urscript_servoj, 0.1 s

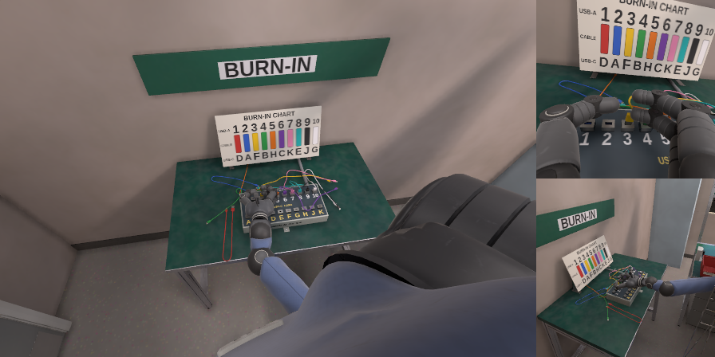R joints -16 3 -8 110 41 -21 84, 663 -380 110, 81 -50 -31, -50 -86 7, 16, tips 0 -21 158, 15 18 160, -15 18 160. Torso joints 943. Base. Head -35 50. Camera 115 -49 954, 53 -37 -77, -57 -82 0
servoj([-0.2848, 0.0583, -0.1400, 1.9246, 0.7113, -0.3722, 1.4631])
rq_move(227)
set_thumb([0.000, -0.021, 0.158])
set_index([0.015, 0.018, 0.160])
set_middle([-0.015, 0.018, 0.160])
set_torso([0.943])
set_base([0.000, 0.000, 0.0000])
set_head([-0.6096, 0.8740])

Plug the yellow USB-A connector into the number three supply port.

servoj([-0.2862, 0.0583, -0.1396, 1.9190, 0.7084, -0.3679, 1.4689])
set_thumb([0.000, -0.020, 0.158])
set_middle([-0.015, 0.019, 0.160])
set_base([0.000, 0.000, 0.0001])
set_head([-0.6075, 0.8730])
